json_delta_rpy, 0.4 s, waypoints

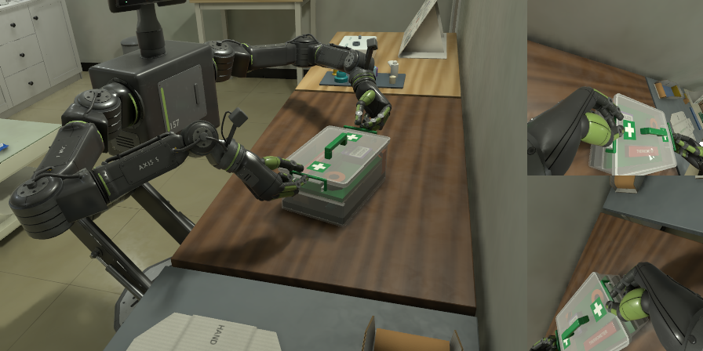R 492 -109 901, 33 91 -27, 66 -42 -62, 0, tips 15 36 125, 16 58 125, 6 44 75, -10 40 66, -21 39 59. L 514 168 906, -6 -96 -27, -92 -6 39, 2, tips 15 -36 124, 24 -57 125, 5 -48 119, -10 -40 66, -22 -39 60. Base. Camera 928 -879 1396, -49 72 -49, 84 53 -6

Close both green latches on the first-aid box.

{"right": {"position": {"x": -0.4, "y": -18.0, "z": 5.0}, "rotation": {"roll": 0.5, "pitch": 0.1, "yaw": 1.4}, "thumb": {"thumb_x": -0.1, "thumb_y": 0.9, "thumb_z": -0.7}, "index": {"index_x": 0.0, "index_y": -2.8, "index_z": 0.1}, "middle": {"middle_x": -0.1, "middle_y": 0.0, "middle_z": -0.7}, "ring": {"ring_x": -0.1, "ring_y": 0.1, "ring_z": -0.3}, "little": {"little_x": 0.8, "little_y": -0.2, "little_z": 0.3}}, "left": {"position": {"x": 3.1, "y": 13.8, "z": 5.0}, "rotation": {"roll": -0.5, "pitch": -0.1, "yaw": -0.3}, "grip": 0.14, "thumb": {"thumb_x": 0.1, "thumb_y": 0.0, "thumb_z": 0.0}, "index": {"index_x": 0.1, "index_y": -0.2, "index_z": 0.1}, "middle": {"middle_x": 1.7, "middle_y": -23.0, "middle_z": 12.4}, "ring": {"ring_x": 0.0, "ring_y": 0.0, "ring_z": 0.3}, "little": {"little_x": 0.3, "little_y": 0.3, "little_z": 0.2}}, "base": {"forward": -0.3, "left": 0.4, "turn_left": 0.0}}
